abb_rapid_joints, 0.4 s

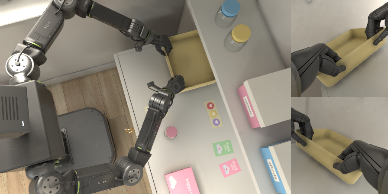R joints 55 10 -58 78 30 -46 51, 639 91 60, 16 47 -87, 93 22 29, 0, tips 14 30 104, 16 42 105, 4 40 103, -11 38 102, -23 40 92. L joints 85 55 -104 88 -104 15 -145, 638 217 57, 20 -38 -90, -93 21 -30, 0, tips 15 -32 104, 18 -44 106, 3 -41 103, -10 -39 103, -23 -41 92. Torso joints 644. Camera 409 -207 1203, 7 21 -97, 96 -28 0
T_ROB_R: MoveAbsJ [54.5,10.4,-58.3,77.6,30.1,-45.6,50.9], vmax, fine, tool0;
T_ROB_R: g_MoveTo 0.0;
T_ROB_R: Set_thumb [14.0,30.2,103.9];
T_ROB_R: Set_index [16.3,42.3,105.4];
T_ROB_R: Set_middle [3.5,40.5,102.7];
T_ROB_R: Set_ring [-10.5,37.8,101.8];
T_ROB_R: Set_little [-23.5,40.2,92.1];
T_ROB_L: MoveAbsJ [84.7,55.1,-103.8,88.5,-104.1,14.7,-145.3], vmax, fine, tool0;
T_ROB_L: g_MoveTo 0.0;
T_ROB_L: Set_thumb [14.5,-31.7,103.7];
T_ROB_L: Set_index [18.0,-43.5,105.9];
T_ROB_L: Set_middle [3.4,-41.3,102.7];
T_ROB_L: Set_ring [-10.5,-39.0,102.6];
T_ROB_L: Set_little [-23.0,-40.7,92.2];
Set_torso [644.4];

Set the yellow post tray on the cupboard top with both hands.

T_ROB_R: MoveAbsJ [57.1,7.2,-59.0,64.9,35.2,-38.1,44.4], vmax, fine, tool0;
T_ROB_R: Set_thumb [14.0,49.2,96.9];
T_ROB_R: Set_index [16.5,30.1,100.3];
T_ROB_R: Set_middle [3.5,41.1,102.5];
T_ROB_R: Set_ring [-10.5,37.7,101.7];
T_ROB_R: Set_little [-23.4,40.2,92.1];
T_ROB_L: MoveAbsJ [82.4,47.8,-103.4,76.2,-85.9,12.6,-163.8], vmax, fine, tool0;
T_ROB_L: g_MoveTo 0.5;
T_ROB_L: Set_thumb [15.5,-48.7,96.7];
T_ROB_L: Set_index [15.9,-28.5,98.6];
T_ROB_L: Set_middle [3.4,-39.3,101.7];
T_ROB_L: Set_ring [-10.4,-39.9,102.4];
T_ROB_L: Set_little [-22.7,-41.0,92.1];
Set_torso [646.3];
